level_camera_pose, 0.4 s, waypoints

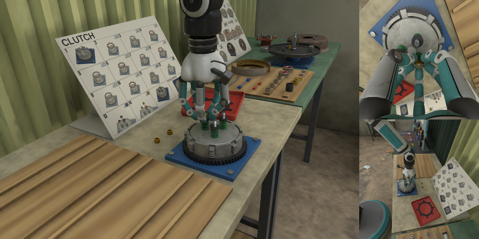R 41 299 611, 0 100 0, -85 0 52, 21, tips 0 -19 146, 18 -6 146, 11 15 147, -11 15 147, -17 -6 147. Camera 398, -3 45 89, 100 6 0
R510575403500600500415500552021t500500500i500500500m500500500r500500500l500500500

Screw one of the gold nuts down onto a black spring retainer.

R510575403500600500414500552017t500502500i498501500m498497500r502497500l503501500
